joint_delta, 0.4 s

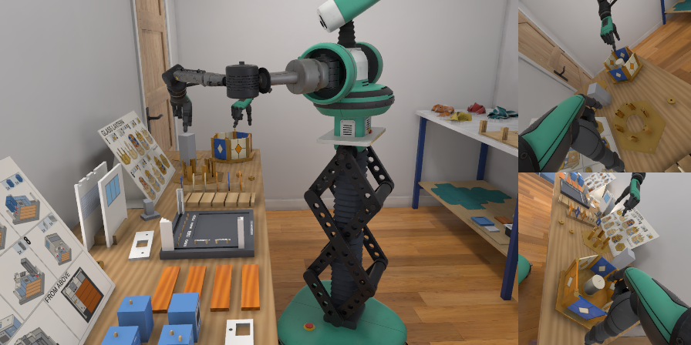R joints 78 46 -83 70 120 -64 -69, 555 -184 146, 4 7 -100, 15 99 7, 72, tips 16 -12 123, 15 106 124, 6 44 74, -10 41 66, -22 39 60. L joints 89 63 -86 84 115 -65 -46, 525 281 223, -1 0 -100, -47 88 1, 72, tips 15 12 123, 15 -105 124, 6 -44 74, -10 -40 66, -21 -39 60. Torso joints 373. Base. Camera -431 1528 513, 45 -85 -30, -89 -46 -2

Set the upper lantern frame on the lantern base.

R501500500500500500501501t500500501i500500500m500500500r500500500l500500500 L491502496501500511494496t500497501i500508502m500500500r500500500l500500500 B500500500
